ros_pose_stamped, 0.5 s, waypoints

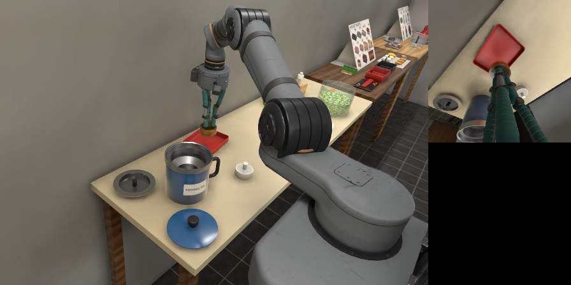R 623 -301 915, -1 0 -100, 0 -100 0, 16. Base. Camera 29 469 1462, 49 -68 -54, -76 -64 11
pose: {position: {x: 0.6233, y: -0.3006, z: 0.9148}, orientation: {x: 1.000, y: -0.002, z: -0.005, w: 0.002}}
gripper: {position: 0.0157}
base: {forward: 0.0000, left: 0.0000, turn_left: 0.000}

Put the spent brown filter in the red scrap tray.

pose: {position: {x: 0.6321, y: -0.3156, z: 0.8894}, orientation: {x: 1.000, y: -0.001, z: 0.002, w: 0.005}}
gripper: {position: 0.0005}
